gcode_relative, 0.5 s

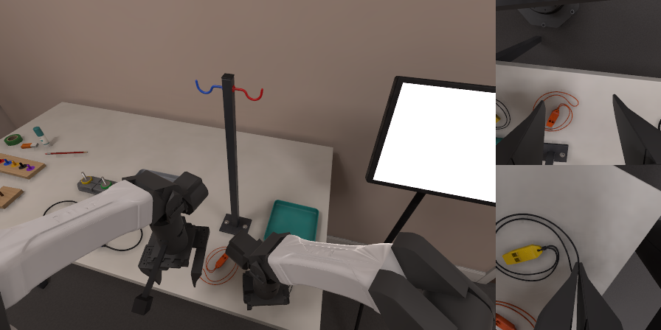R 297 -55 38, 10 2 -100, -99 -14 -10, 1. L 268 180 147, 3 1 -100, -1 100 1, 75. Head 5 42. Camera 37 7 713, 74 6 -68, 8 -100 0

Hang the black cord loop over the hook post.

T1 G91 G1 X26.2 Y10.1 Z92.6 A12.8 B-27.4 C8.3 S0.1
